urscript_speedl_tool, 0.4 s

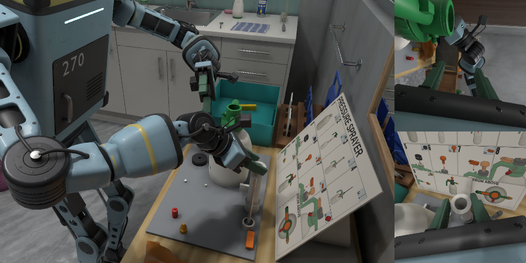R 157 483 591, 77 62 18, 23 -1 -97, 40. L 25 380 730, -5 14 -99, -18 -98 -13, 57. Base. Camera 651, 1 55 84, 100 -1 0

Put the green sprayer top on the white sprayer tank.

speedl(in_tool([0.000, 0.000, 0.000, 0.00, 0.00, 0.00]), a=5) # right
rq_move(193) # right
speedl(in_tool([0.049, 0.006, 0.004, 0.92, -0.30, -0.95]), a=5) # left
rq_move(122) # left
set_base([0.000, 0.000, 0.000])
